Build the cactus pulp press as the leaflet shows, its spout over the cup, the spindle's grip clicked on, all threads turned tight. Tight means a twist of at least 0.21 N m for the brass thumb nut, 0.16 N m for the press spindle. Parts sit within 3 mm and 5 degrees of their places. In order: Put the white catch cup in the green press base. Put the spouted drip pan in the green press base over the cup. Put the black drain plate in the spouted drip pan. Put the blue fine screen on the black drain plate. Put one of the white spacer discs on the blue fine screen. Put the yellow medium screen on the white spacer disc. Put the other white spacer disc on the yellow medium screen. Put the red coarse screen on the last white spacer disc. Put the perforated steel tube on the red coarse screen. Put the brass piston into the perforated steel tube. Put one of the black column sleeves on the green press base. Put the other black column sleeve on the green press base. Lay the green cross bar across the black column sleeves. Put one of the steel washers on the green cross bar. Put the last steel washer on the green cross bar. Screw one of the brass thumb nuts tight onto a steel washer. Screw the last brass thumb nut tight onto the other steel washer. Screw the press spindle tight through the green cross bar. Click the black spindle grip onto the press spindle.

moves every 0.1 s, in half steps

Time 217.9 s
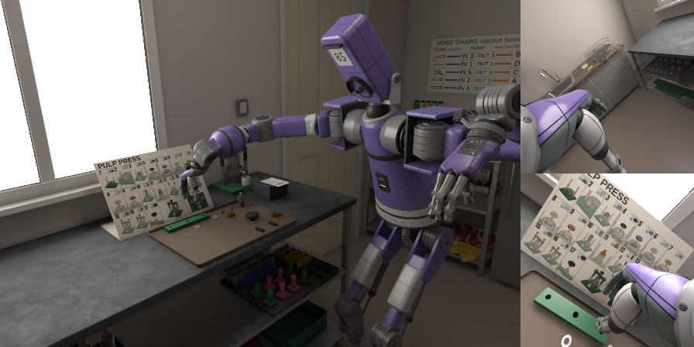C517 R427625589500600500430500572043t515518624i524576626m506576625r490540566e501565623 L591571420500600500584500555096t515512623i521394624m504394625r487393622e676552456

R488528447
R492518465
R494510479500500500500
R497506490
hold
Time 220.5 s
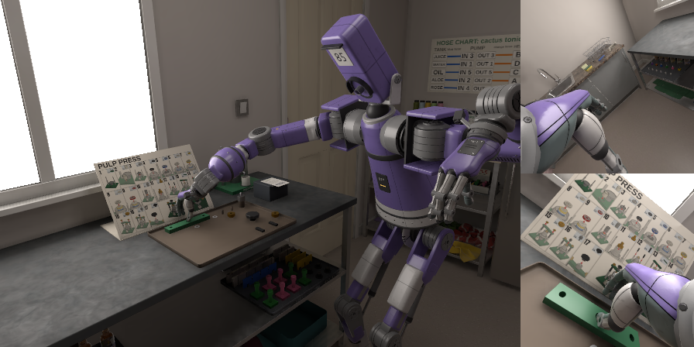C517 R421642587486598514432481571036t516525623i524576626m506576625r490540566e498575610 L591571420500600500584500555096t515512623i521394624m504394625r487393622e676552456

Rt500484502
R503504494t499483502
R503490494t499482501
R505474493497500494500t499483501e497478506
R511462489491500489500t499487500
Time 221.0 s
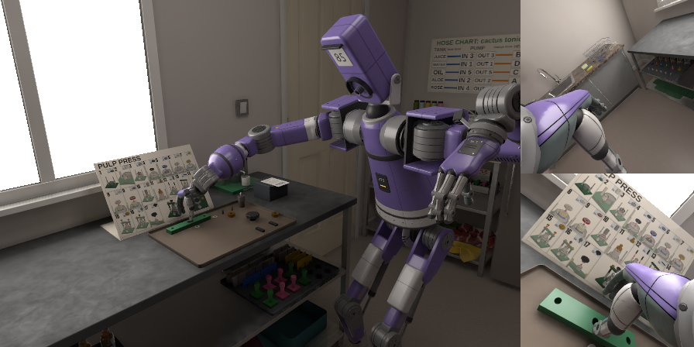C517 R422638586489599512432483571053t515508625i524576626m506576625r490540566e498573610 L591571420500600500584500555096t515512623i521394624m504394625r487393622e676553456

R516460484484500486500t500504500
R516470484484500486500t500510500
R513478487487500487500
R509486491491500491500t500506499
R505490493495500494500
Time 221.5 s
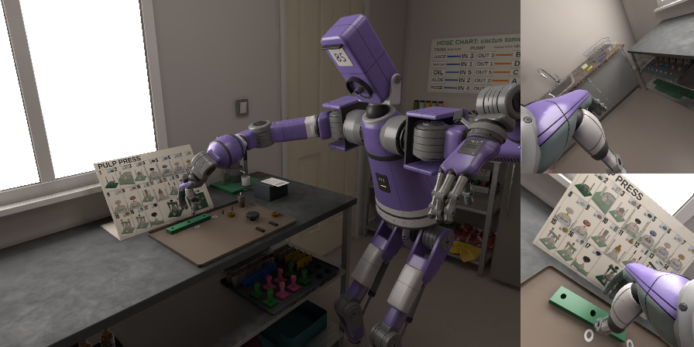C517 R426632582499600501431499572045t515517625i524576626m506576625r490540566e498568614 L591570420500600500584500555096t515512623i521394624m504394625r487393622e676553456

R504496496498500496500
hold
hold
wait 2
R496498502500496500500
R492496505500492500500
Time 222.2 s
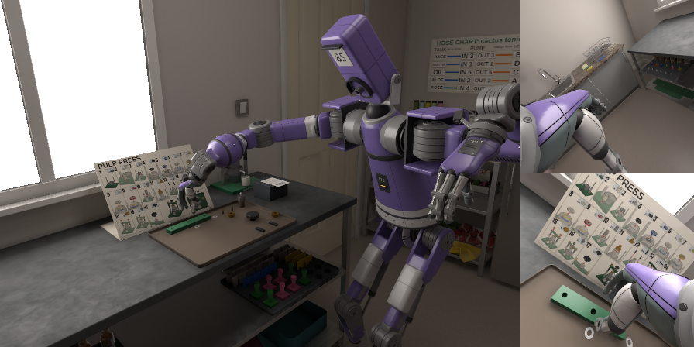C517 R426631582500600500430500572044t515517624i524576626m506576625r490540566e498568614 L591571420500600500584500555096t515512623i521394624m504394625r487393622e676553456

R492496505
R496498502500496502500
R498498500
hold
hold
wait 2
